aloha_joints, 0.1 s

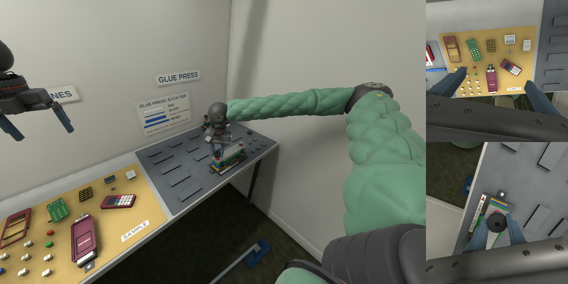R joints 104 59 -106 126 93 -82 -79, 617 -252 108, 0 0 -100, 58 82 0, 33. L joints 109 59 -90 113 106 -101 56, 677 299 322, 0 0 -100, 0 -100 0, 110. Torso joints 580. Base. Camera 143 -33 552, 75 -31 -59, -38 -92 0
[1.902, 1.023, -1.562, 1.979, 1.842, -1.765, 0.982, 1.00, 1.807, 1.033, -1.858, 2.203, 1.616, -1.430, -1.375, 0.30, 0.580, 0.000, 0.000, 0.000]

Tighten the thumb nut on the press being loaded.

[1.903, 1.023, -1.562, 1.978, 1.843, -1.766, 0.982, 1.00, 1.815, 1.033, -1.866, 2.202, 1.619, -1.427, -0.888, 0.25, 0.579, 0.000, 0.000, 0.000]
